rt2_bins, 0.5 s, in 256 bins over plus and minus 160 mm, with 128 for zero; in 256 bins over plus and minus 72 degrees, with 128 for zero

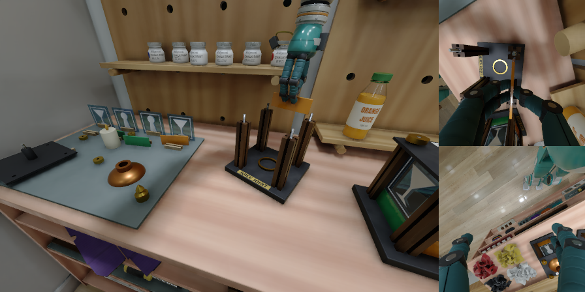R 270 -326 386, 0 0 -100, 0 100 0, 126, tips 0 -75 146, 12 74 147, -12 74 147. L 597 228 207, -7 -1 -100, 100 4 -7, 0, tips 0 9 145, 12 -8 146, -12 -7 147. Base. Head 45 32. Camera 172 63 318, 60 60 -53, 71 -71 0

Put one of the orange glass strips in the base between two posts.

0 128 128 128 128 128 128 0 128 128 128 128 128 128 128 128 128 127 129 121 128 126 128 255 128 128 128 128 128 128 128 128 128 128 128 128 128 128
